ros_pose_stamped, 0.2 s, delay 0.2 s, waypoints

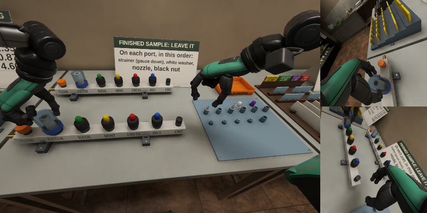R 371 -260 175, 0 0 -100, 82 57 0, 42, tips 15 18 124, 24 75 125, 6 75 125, -10 40 66, -21 39 59. L 484 207 122, 0 -1 -100, 18 -98 1, 49, tips 15 -13 124, 24 -77 125, 7 -77 125, -10 -41 66, -22 -39 60. Base. Head -19 36. Camera 149 -29 409, 67 -26 -69, -32 -95 5
right_pose: {position: {x: 0.3706, y: -0.2605, z: 0.1748}, orientation: {x: -0.463, y: -0.886, z: -0.001, w: 0.001}}
right_gripper: {position: 0.0422}
right_thumb: {thumb_x: 0.0149, thumb_y: 0.0180, thumb_z: 0.1244}
right_index: {index_x: 0.0236, index_y: 0.0751, index_z: 0.1253}
right_middle: {middle_x: 0.0063, middle_y: 0.0753, middle_z: 0.1252}
right_ring: {ring_x: -0.0097, ring_y: 0.0401, ring_z: 0.0662}
right_little: {little_x: -0.0214, little_y: 0.0389, little_z: 0.0594}
left_pose: {position: {x: 0.4837, y: 0.2071, z: 0.1225}, orientation: {x: 0.996, y: 0.090, z: 0.000, w: 0.004}}
left_gripper: {position: 0.0489}
left_thumb: {thumb_x: 0.0148, thumb_y: -0.0130, thumb_z: 0.1244}
left_index: {index_x: 0.0239, index_y: -0.0769, index_z: 0.1254}
left_middle: {middle_x: 0.0068, middle_y: -0.0768, middle_z: 0.1249}
left_ring: {ring_x: -0.0098, ring_y: -0.0405, ring_z: 0.0661}
left_little: {little_x: -0.0215, little_y: -0.0393, little_z: 0.0596}
base: {forward: 0.0000, left: 0.0000, turn_left: 0.000}
head: {pan: -0.330, tilt: 0.620}

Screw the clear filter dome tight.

right_pose: {position: {x: 0.3706, y: -0.2604, z: 0.1750}, orientation: {x: -0.463, y: -0.886, z: -0.001, w: 0.001}}
right_gripper: {position: 0.0423}
right_thumb: {thumb_x: 0.0152, thumb_y: 0.0178, thumb_z: 0.1243}
right_index: {index_x: 0.0238, index_y: 0.0746, index_z: 0.1252}
right_middle: {middle_x: 0.0064, middle_y: 0.0752, middle_z: 0.1253}
right_ring: {ring_x: -0.0097, ring_y: 0.0401, ring_z: 0.0657}
right_little: {little_x: -0.0212, little_y: 0.0389, little_z: 0.0595}
left_pose: {position: {x: 0.4838, y: 0.2066, z: 0.1220}, orientation: {x: 0.999, y: -0.033, z: 0.001, w: 0.005}}
left_gripper: {position: 0.0260}
left_thumb: {thumb_x: 0.0187, thumb_y: -0.0554, thumb_z: 0.1115}
left_index: {index_x: 0.0218, index_y: -0.0584, index_z: 0.1214}
left_middle: {middle_x: 0.0058, middle_y: -0.0593, middle_z: 0.1194}
left_ring: {ring_x: -0.0098, ring_y: -0.0405, ring_z: 0.0636}
left_little: {little_x: -0.0210, little_y: -0.0393, little_z: 0.0571}
base: {forward: -0.0002, left: 0.0004, turn_left: 0.000}
head: {pan: -0.327, tilt: 0.619}
